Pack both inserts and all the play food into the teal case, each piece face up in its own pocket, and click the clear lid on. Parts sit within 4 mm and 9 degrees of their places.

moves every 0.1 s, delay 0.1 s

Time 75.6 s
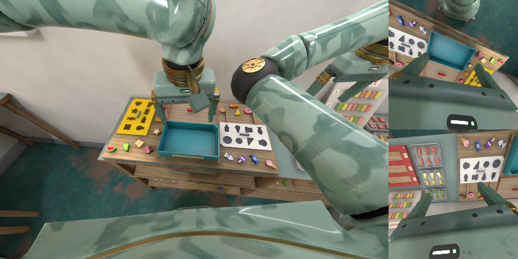C556 R594570322499600500400499493110e529543308 L493568303500600500400500493110e421508299

hold
L496500501
L490501502
R500499499 L477504505
L463506509
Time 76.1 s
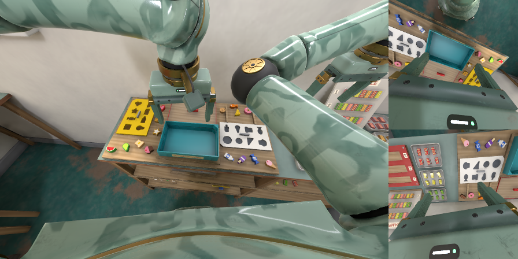C556 R594570322499600500400499493110e529543308 L491569304500600500400500493110e419508298

L451508512
L442510514e448518482
L437511515e447520477
L437511515e450521474
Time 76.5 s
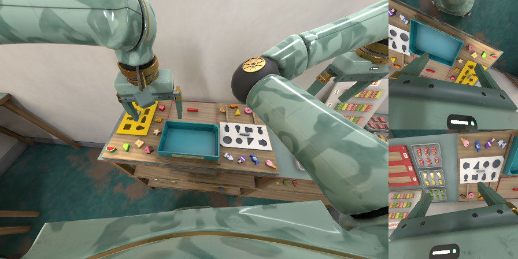C556 R594569322499600500400499493110e529542308 L469572309500600500400500493110e401513293

L437510516
L437511516
L436510516
L436510516
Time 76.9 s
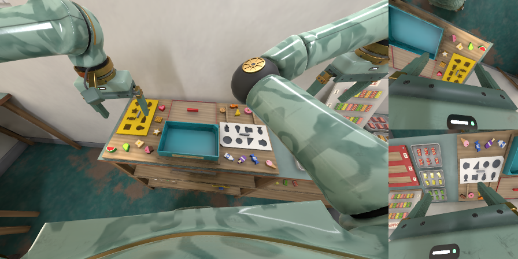C556 R594570322499600500400499493110e529542308 L443577316500600500400500493110e382522281

L440510515
L447509514
L459506511
L473503507
